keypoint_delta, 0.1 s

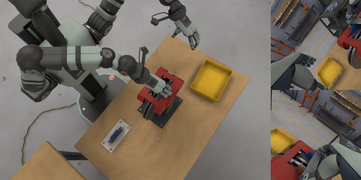R 23 708 287, 18 96 23, 79 0 -62, 70, tips 13 0 105, 17 82 106, 3 82 106, -10 80 102. L 125 665 462, 0 100 -1, -77 1 63, 81, tips 13 10 103, 18 -89 104, 3 -89 105, -11 -90 102. Base. Camera 1010, -11 93 35, 99 12 0

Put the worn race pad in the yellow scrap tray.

R500497500515500490491499507t503545493i499472500m500488500r500500500 L500500500
